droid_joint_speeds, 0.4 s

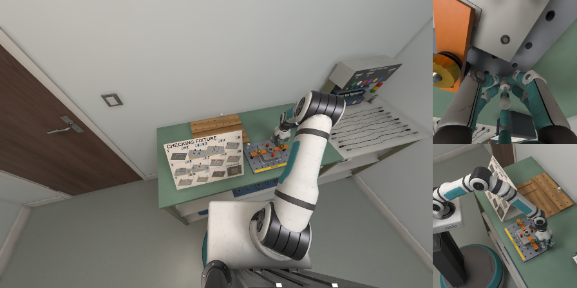R joints 22 52 88 -13 29 1, 650 -261 43, 15 -17 -97, 96 -19 18, 27, tips 0 -22 146, 21 -7 146, 13 18 146, -13 17 147, -20 -6 146. Torso joints 774. Base. Camera 17 185 861, 59 0 -81, 0 -100 0

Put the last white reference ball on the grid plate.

[-0.08, -0.24, 0.03, 0.07, 0.23, -0.11, 0.82, 0.000, 0.000, 0.000, 0.000, 0.000, 0.000, 0.000, 0.000, 0.000, 0.000, 0.000, 0.000, 0.000, 0.000, 0.000, 0.000, 0.000, 0.000, 0.000]
